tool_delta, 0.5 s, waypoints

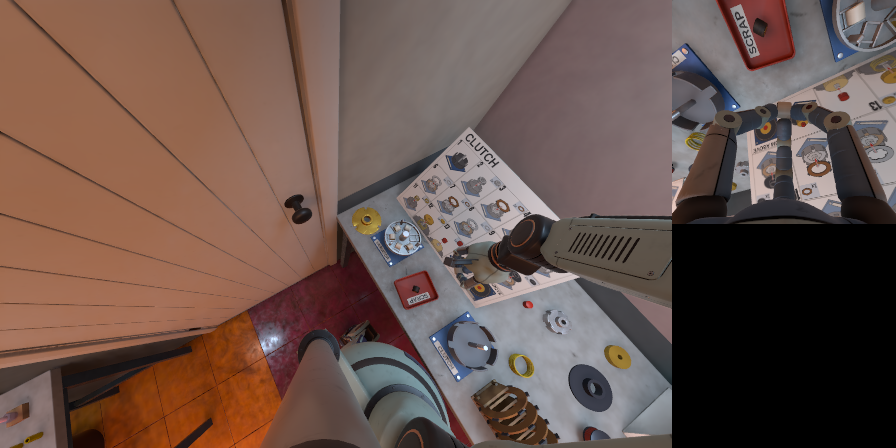R 333 592 100, 0 100 0, 48 0 88, 9, tips 0 -16 146, 13 8 146, -6 4 142. Base. Camera 719, 0 93 36, 100 0 0

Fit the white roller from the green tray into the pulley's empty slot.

R612554508500501498491t500510496i492486494m501499500 B500500500
